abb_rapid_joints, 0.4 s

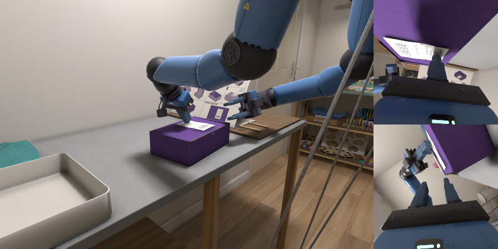R joints 19 -8 79 -98 90 -1, 400 -95 129, 28 95 -13, -34 -3 -94, 40. L joints -10 13 76 -143 79 101, 518 1 99, 6 -62 -78, 100 9 1, 0. Torso joints 819. Base. Camera -21 600 311, 64 -71 -28, -74 -67 0
T_ROB_R: MoveAbsJ [19.3,-7.9,78.6,-98.4,90.4,-0.9], vmax, fine, tool0;
T_ROB_R: g_MoveTo 40.2;
T_ROB_L: MoveAbsJ [-10.2,12.8,75.9,-142.6,79.3,101.1], vmax, fine, tool0;
T_ROB_L: g_MoveTo 0.0;
Set_torso [819.1];
Set_base [0.0,0.0,0.0];

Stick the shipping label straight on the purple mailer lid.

T_ROB_R: MoveAbsJ [19.8,-8.0,79.0,-98.5,91.2,-0.7], vmax, fine, tool0;
T_ROB_L: MoveAbsJ [-11.8,6.6,85.1,-143.3,81.0,104.3], vmax, fine, tool0;
Set_base [0.2,0.1,0.0];
